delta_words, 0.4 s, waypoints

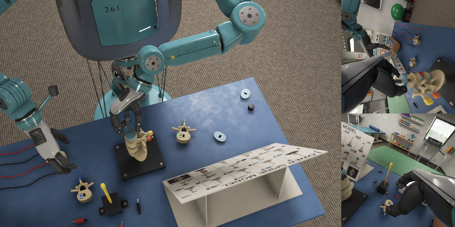R -270 927 383, 31 94 9, 29 0 -96, 65, tips 15 7 125, 24 87 125, 6 87 125. L -105 936 461, 19 84 -51, 94 0 35, 17, tips 15 -25 125, 16 -70 125, 6 -45 65. Base. Camera 1151, 1 87 48, 100 -1 0

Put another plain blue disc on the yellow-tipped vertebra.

R open 1t500500500i500499500m500499500 L down 23 tipaway 0 close 15t501493499i500506499m500500500 B500500500
